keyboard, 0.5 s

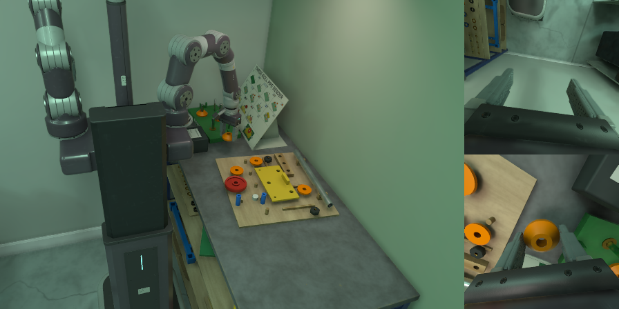R 63 983 1537, 1 100 -2, -81 2 58, 59. L -635 716 1460, 0 100 0, -95 0 -33, 94. Base. Camera 1082, 5 58 81, 100 -8 0

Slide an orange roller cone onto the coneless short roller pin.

R> a53 r22 w107 q13 x10
